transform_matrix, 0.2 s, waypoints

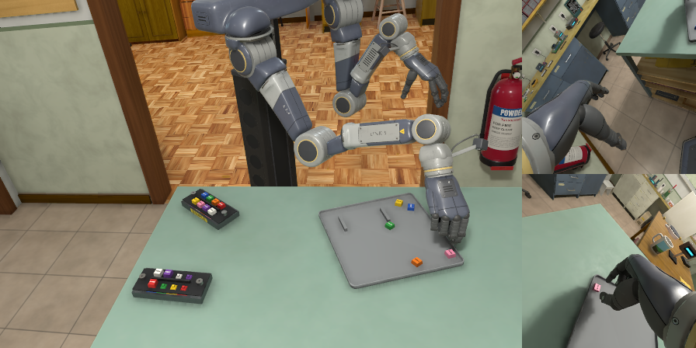R 669 -239 62, 0 0 -100, 74 -67 0, 11, tips 15 28 124, 15 65 125, 6 43 75, -10 40 66, -21 39 59. L 371 201 138, 0 0 -100, -100 0 0, 96, tips 15 12 123, 21 -106 124, 4 -106 125, -13 -107 122, -28 -104 102. Base. Camera 940 -1014 775, -62 56 -55, 72 68 -12
right matrix: 0.668 0.744 -0.002 0.669 0.744 -0.668 0.002 -0.239 0.000 -0.003 -1.000 0.062; gripper: 0.011; thumb: 0.015 0.028 0.124; index: 0.015 0.065 0.125; middle: 0.006 0.043 0.075; ring: -0.010 0.040 0.066; little: -0.021 0.039 0.059
left matrix: 0.000 -1.000 -0.001 0.371 -1.000 0.000 0.002 0.201 -0.002 0.001 -1.000 0.138; gripper: 0.096; thumb: 0.015 0.012 0.123; index: 0.021 -0.106 0.124; middle: 0.004 -0.106 0.125; ring: -0.013 -0.107 0.122; little: -0.028 -0.104 0.102
base: 0.000 0.000 0.000

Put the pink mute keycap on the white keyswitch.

right matrix: 0.668 0.744 -0.002 0.674 0.744 -0.668 0.001 -0.243 0.000 -0.002 -1.000 0.063; gripper: 0.012; index: 0.015 0.066 0.126
left matrix: 0.000 -1.000 -0.002 0.371 -1.000 0.000 0.003 0.201 -0.003 0.002 -1.000 0.138
